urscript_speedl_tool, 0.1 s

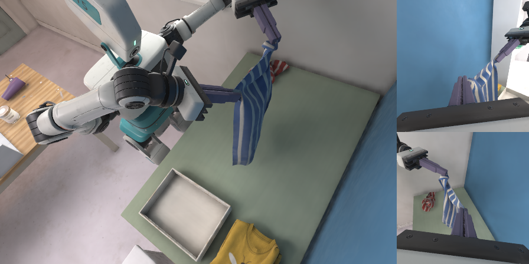R -6 469 368, 69 65 33, 44 -1 -90, 2. L 121 468 550, 27 24 -93, -96 -1 -28, 3. Base. Camera 1004, -17 85 50, 98 20 0

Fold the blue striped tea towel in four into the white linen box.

speedl(in_tool([0.000, 0.000, 0.000, 0.00, 0.00, 0.00]), a=5) # right
rq_move(254) # right
speedl(in_tool([0.000, 0.000, 0.000, 0.00, 0.00, 0.00]), a=5) # left
rq_move(254) # left
set_base([0.000, 0.000, 0.00])
